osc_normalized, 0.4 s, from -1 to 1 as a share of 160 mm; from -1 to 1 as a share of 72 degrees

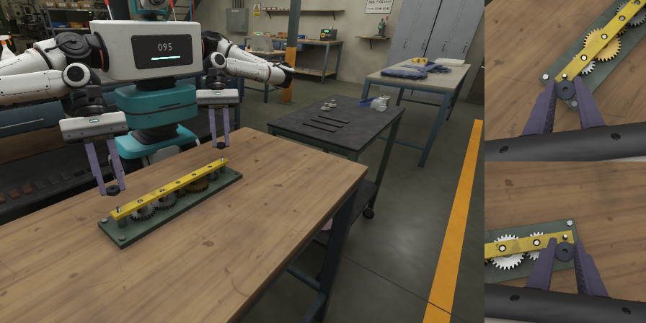R 436 -305 101, 56 -9 -82, -17 -99 0, 27. L 394 31 101, 49 -29 -82, -52 -86 0, 27. Base. Camera 1001 -416 443, -66 58 -48, 66 76 2

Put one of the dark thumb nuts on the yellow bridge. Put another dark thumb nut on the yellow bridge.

[0.041, -0.013, -0.003, 0.000, 0.000, 0.000, 1.00, 0.035, -0.021, -0.002, 0.000, 0.000, 0.000, 1.00, 0.000, 0.000, 0.000]
